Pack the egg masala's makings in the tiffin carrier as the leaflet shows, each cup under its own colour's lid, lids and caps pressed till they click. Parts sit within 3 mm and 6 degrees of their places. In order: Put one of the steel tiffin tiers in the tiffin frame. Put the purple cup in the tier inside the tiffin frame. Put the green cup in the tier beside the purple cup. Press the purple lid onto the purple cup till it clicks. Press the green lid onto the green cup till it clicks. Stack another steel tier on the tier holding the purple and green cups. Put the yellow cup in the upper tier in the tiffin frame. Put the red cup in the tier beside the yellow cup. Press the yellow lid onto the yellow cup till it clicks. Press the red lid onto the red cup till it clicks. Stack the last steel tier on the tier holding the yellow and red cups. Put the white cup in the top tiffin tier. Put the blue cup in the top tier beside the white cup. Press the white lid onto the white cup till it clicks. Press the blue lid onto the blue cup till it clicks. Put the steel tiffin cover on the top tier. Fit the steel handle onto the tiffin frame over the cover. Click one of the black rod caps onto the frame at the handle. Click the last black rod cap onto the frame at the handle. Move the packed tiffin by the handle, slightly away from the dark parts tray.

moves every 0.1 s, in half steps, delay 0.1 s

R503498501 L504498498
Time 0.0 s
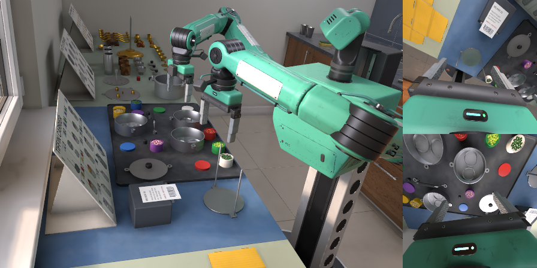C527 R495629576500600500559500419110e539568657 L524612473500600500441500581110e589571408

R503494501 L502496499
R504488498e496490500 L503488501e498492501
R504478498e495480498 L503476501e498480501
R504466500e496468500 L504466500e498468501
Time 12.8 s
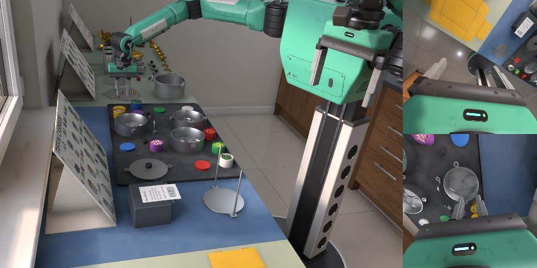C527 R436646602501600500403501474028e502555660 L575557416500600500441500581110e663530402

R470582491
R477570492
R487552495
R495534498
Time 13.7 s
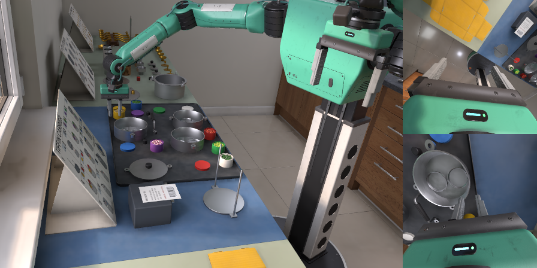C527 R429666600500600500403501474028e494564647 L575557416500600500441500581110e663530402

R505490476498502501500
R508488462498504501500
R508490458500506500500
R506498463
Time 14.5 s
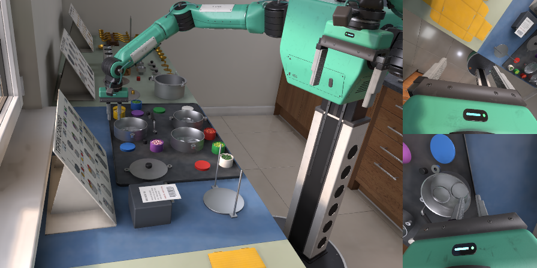C527 R430666590500600500403500477028e492565643 L575557415500600500441500581110e663530402

hold
R502520499501498502500
R503542497501496502500
R504552498
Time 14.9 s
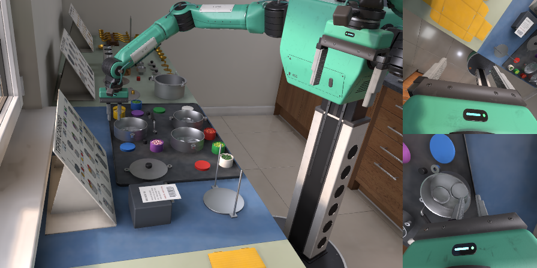C527 R430668590500600500403500476028e492566642 L575557416500600500441500581110e663530402

R503548501e493520473
R503528501
R503508501
R503498501
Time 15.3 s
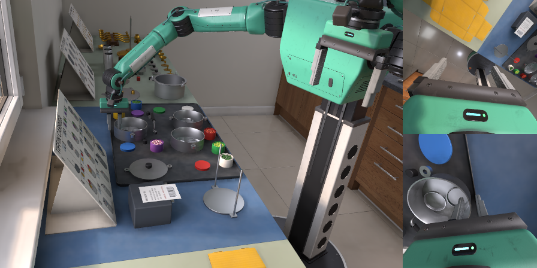C527 R430677590500600500403500475028e491570638 L575557416500600500441500581110e663530402

hold
hold
hold
R500498500
hold
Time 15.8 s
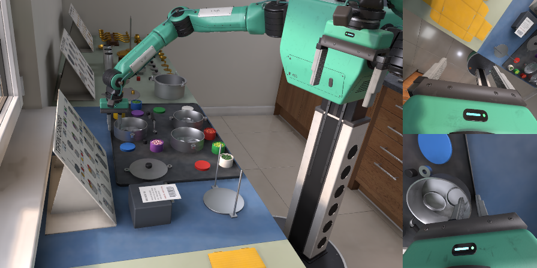C527 R430677590500600500403500475028e491570638 L575557416500600500441500581110e663530402

hold
hold
R502498499500500500472
hold
hold
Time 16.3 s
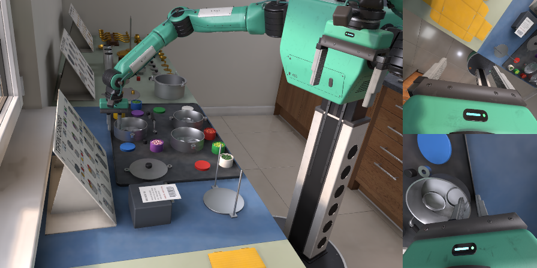C527 R430677590500600500403500475024e491570638 L575557416500600500441500581110e663530402

hold
R503488501
R503470501
R502444499
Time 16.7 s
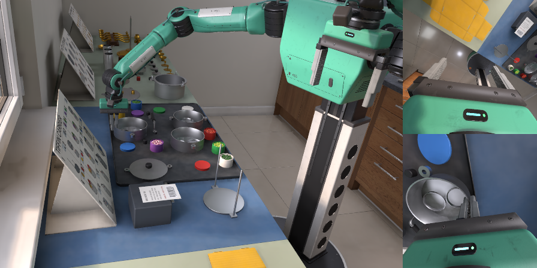C527 R430677590500600500403500475004e491570638 L575557416500600500441500581110e663530402

R507418495
R518404481
R536406463499498498500
R553416445
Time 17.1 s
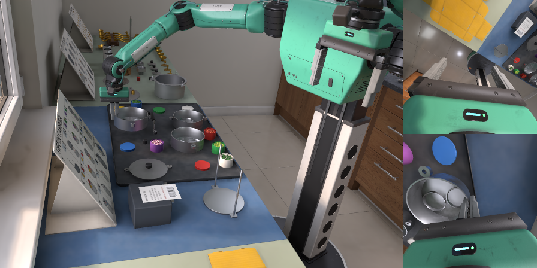C527 R432662588499600500403499475004e492563644 L575557416500600500441500581110e663530402

R564430432501498497500
R569444427502498499500e493480490
R573452421500496500500e490484482
R576458422e488488477
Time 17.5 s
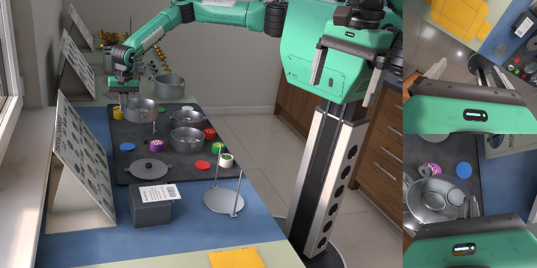C527 R444648575499600500404499474004e493557646 L575557416500600500441500581110e663530402

R577462420501498497500e484492468
R577466420501498497500e480492458
R576466418499496498500e480492452
R579468419e480490452
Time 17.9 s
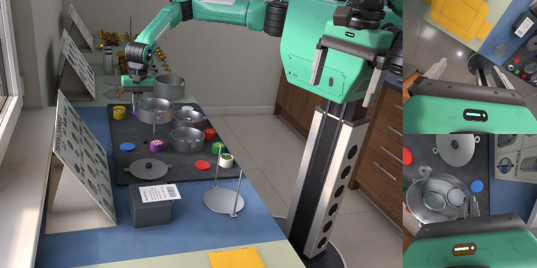C527 R460640558500600500404500472004e490555641 L575557416500600500441500581110e663530402

R579468419499498498500
R580470421500498500500
R578468417500496500500
R579476419
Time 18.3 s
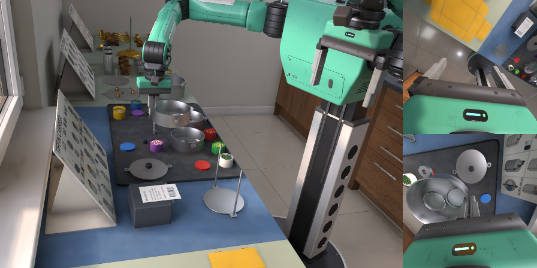C527 R476633541500600500405500470004e486553630 L575557415500600500441500581110e663531402

R581478418499496498500
R581482418e485492409
R581484418
R580486416499498498500
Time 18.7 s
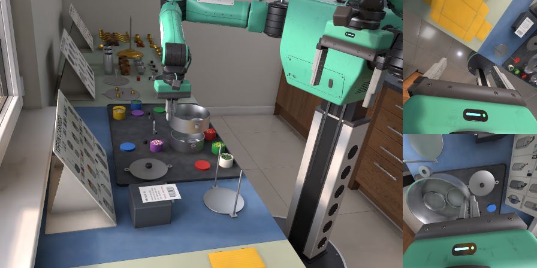C527 R492629524500600500405500468004e483552613 L575557415500600500441500581110e663530402

R582492417499496498500
R582496417
R581500420500498500500
R577504424
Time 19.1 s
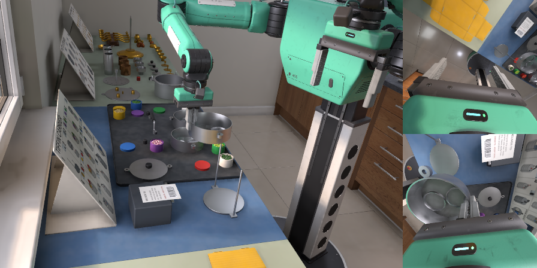C527 R509628506500600500406500466004e482553592 L575557415500600500441500581110e663530402

R570506429499498498500e521510405
R557508444e520510424
R537512465e514510451
R519510483 Le496504500
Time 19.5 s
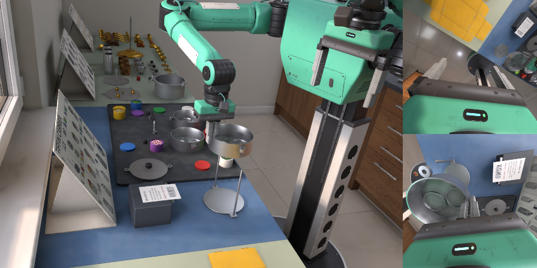C527 R523630490500600501406500465004e486555573 L575557415500600500441500581110e663530402

R507504497
hold
hold
hold
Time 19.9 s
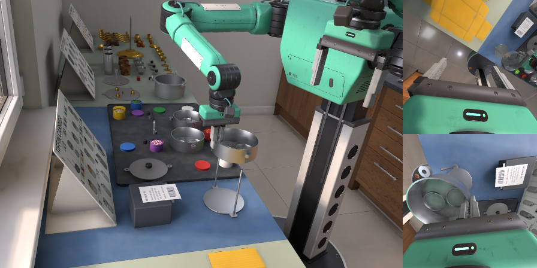C527 R526632488500600500406500465004e487555569 L575557415500600500441500581110e663530402

hold
hold
R500498506
hold
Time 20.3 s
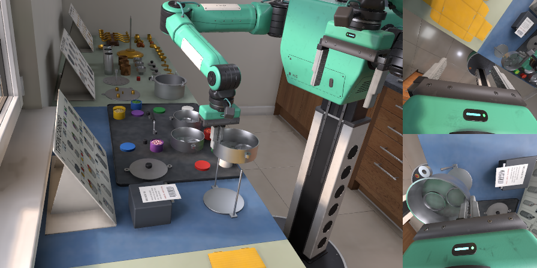C527 R526632488500600500406500465004e487555569 L575557415500600500441500581110e663530402

R500498504
hold
hold
R492514501
R486532502
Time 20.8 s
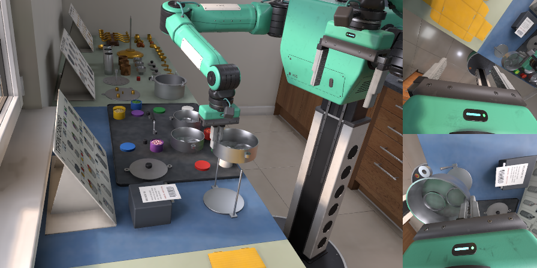C527 R525632488500600500406500465004e487555569 L575557415500600500441500581110e663530402

R488546503 L500498504
R496548502
R501542502
R501536502
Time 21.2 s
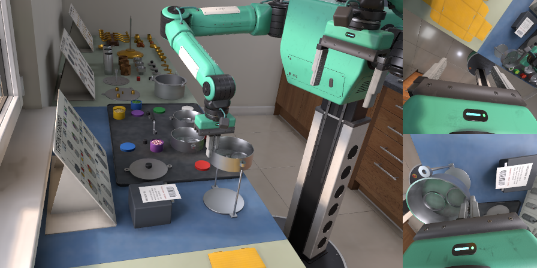C527 R523641488500600500406500465004e487560569 L575557415500600500441500581110e663530402

R502546504
R499560503
R501572502
R502580504
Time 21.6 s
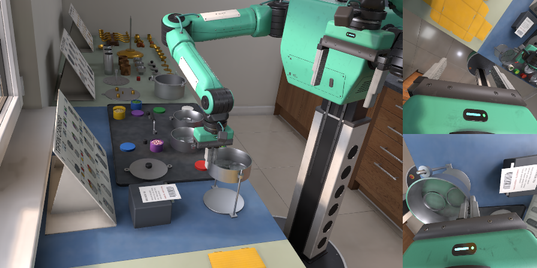C527 R523651488500600500406500465004e488566568 L575557415500600500441500581110e663530402

R500582504500502500500
R500578504
R501566502
R501552502
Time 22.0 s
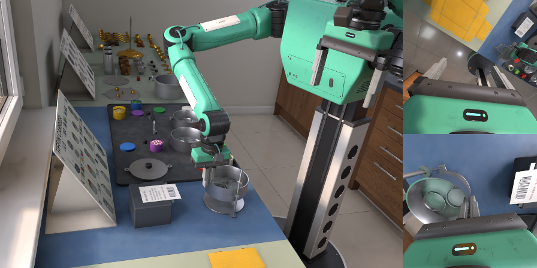C527 R523669488500600500406500465004e491576566 L575557415500600500441500581110e663530402

R501534502
R502520504
R502508504
hold
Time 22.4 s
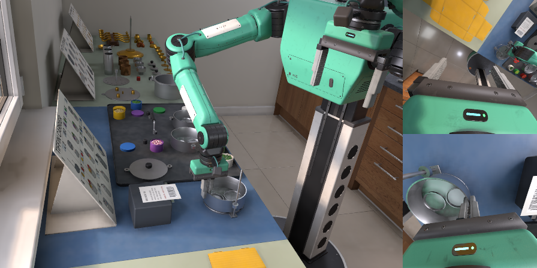C527 R523677488500600500406500465004e493582565 L575557415500600500441500581110e663530402

hold
hold
R501498502
hold
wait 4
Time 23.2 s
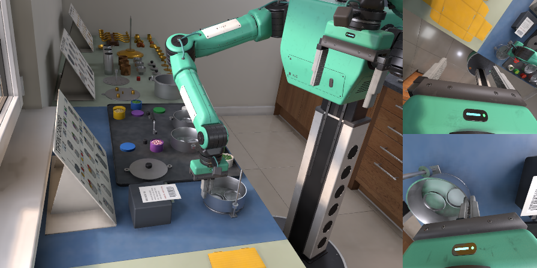C527 R523677488500600500406500465004e493582565 L575557415500600500441500581110e663530402

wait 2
R501498502500500500540
R501498502500500500540
R501498502500500500540
R502498504500500500536
hold
